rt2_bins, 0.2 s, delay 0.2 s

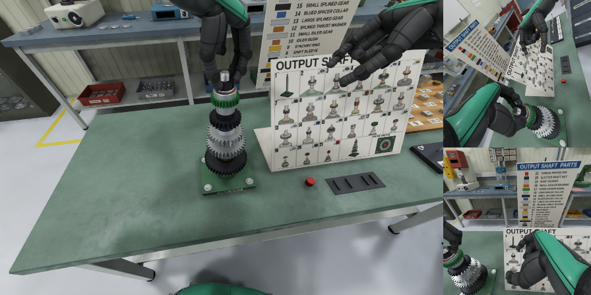R 501 -157 300, 0 61 -79, 100 0 1, 32, tips 16 15 125, 15 79 126, 6 44 74, -10 40 66, -21 39 60. L 468 38 295, -1 1 -100, -78 63 1, 24, tips 18 -28 124, 24 -66 125, 5 -68 125, -10 -40 59, -21 -40 54. Base. Camera 191 11 432, 66 9 -75, 11 -99 -3

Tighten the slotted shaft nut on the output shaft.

0 128 128 128 128 128 128 171 128 128 128 128 128 128 128 128 128 128 128 128 128 128 128 128 128 128 128 127 40 232 128 132 130 128 126 129 128 126 129 128 128 128 128 128 128 128 128 128
